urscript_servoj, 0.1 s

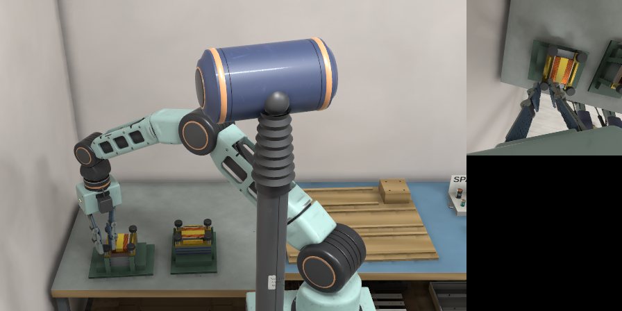R joints -51 51 6 69 -5 61 30, 384 509 99, -1 0 -100, 47 -88 -1, 20. Torso joints 347. Base. Camera -963 244 1170, 85 -4 -52, -6 -100 -1
servoj([-0.8973, 0.8903, 0.1097, 1.1983, -0.0843, 1.0653, 0.5166])
rq_move(217)
set_torso([0.347])
set_base([0.000, 0.000, 0.0000])

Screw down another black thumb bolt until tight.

servoj([-0.9611, 0.8862, -0.0012, 1.2044, 0.0030, 1.0546, 0.9474])
rq_move(233)
set_base([0.000, 0.000, -0.0001])
